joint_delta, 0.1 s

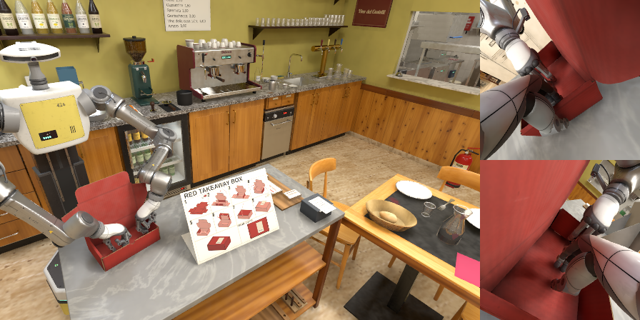R joints 81 31 -127 72 5 23 71, 621 -23 820, 0 2 -100, 1 100 2, 24, tips 15 30 135, 26 70 135, 7 70 135, -11 43 72. L joints 47 38 -55 89 80 -63 -45, 626 121 834, 4 9 -100, 2 100 9, 19, tips 16 -33 134, 25 -68 135, 7 -68 134, -11 -45 57. Torso joints 795. Base. Camera 1555 -307 1723, -58 65 -49, 73 68 3

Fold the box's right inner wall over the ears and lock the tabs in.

R485496506484503509489508t499492500i500500500m500500500r500500500 L493492503466525500475484t501486496i500506498m499504498r500500507 T498 B500500500
